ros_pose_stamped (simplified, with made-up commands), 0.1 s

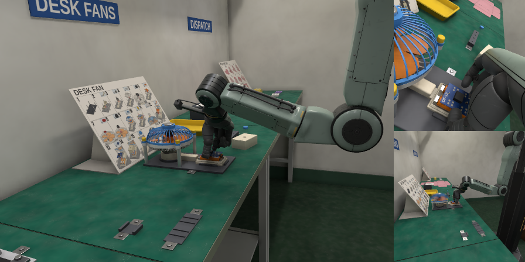R 506 -121 835, 17 -2 -99, 0 -100 2, 28, tips 22 23 129, 22 89 131, 8 52 89, -14 48 79. Base. Camera 180 750 1156, 38 -89 -25, -92 -38 -6
pose: {position: {x: 0.5062, y: -0.1205, z: 0.8346}, orientation: {x: 0.996, y: 0.003, z: 0.085, w: 0.011}}
gripper: {position: 0.0284}
thumb: {thumb_x: 0.0224, thumb_y: 0.0233, thumb_z: 0.1290}
index: {index_x: 0.0219, index_y: 0.0891, index_z: 0.1306}
middle: {middle_x: 0.0082, middle_y: 0.0525, middle_z: 0.0892}
ring: {ring_x: -0.0138, ring_y: 0.0482, ring_z: 0.0794}
base: {forward: 0.0000, left: 0.0000, turn_left: 0.000}

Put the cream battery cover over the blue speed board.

pose: {position: {x: 0.5062, y: -0.1205, z: 0.8395}, orientation: {x: 0.996, y: 0.003, z: 0.085, w: 0.011}}
gripper: {position: 0.0282}
thumb: {thumb_x: 0.0224, thumb_y: 0.0239, thumb_z: 0.1294}
index: {index_x: 0.0222, index_y: 0.0889, index_z: 0.1306}
middle: {middle_x: 0.0082, middle_y: 0.0525, middle_z: 0.0887}
ring: {ring_x: -0.0138, ring_y: 0.0482, ring_z: 0.0793}
